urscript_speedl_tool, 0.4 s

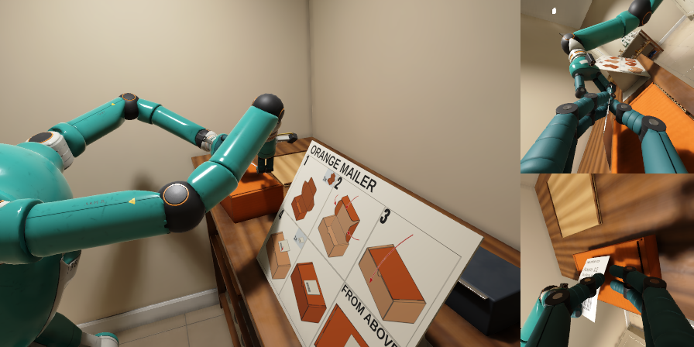R -22 335 916, -11 77 63, 11 64 -76, 6, tips 0 -12 145, 12 11 147, -12 11 146. L -100 320 970, 51 -2 -86, -47 83 -30, 0, tips 0 9 145, 12 -4 147, -12 -6 146. Base. Camera 1333, -3 37 93, 100 8 0

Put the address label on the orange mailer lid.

speedl(in_tool([0.002, -0.002, 0.003, 0.00, 0.00, 0.01]), a=5) # right
rq_move(242) # right
set_thumb([0.000, 0.000, 0.000]) # right
set_index([0.000, 0.000, 0.000]) # right
set_middle([0.000, 0.000, 0.000]) # right
speedl(in_tool([-0.004, 0.005, -0.001, -0.01, 0.00, -0.03]), a=5) # left
rq_move(255) # left
set_thumb([0.000, 0.000, 0.000]) # left
set_index([0.000, 0.000, 0.000]) # left
set_middle([0.000, 0.000, 0.000]) # left
set_base([0.000, 0.000, 0.000])
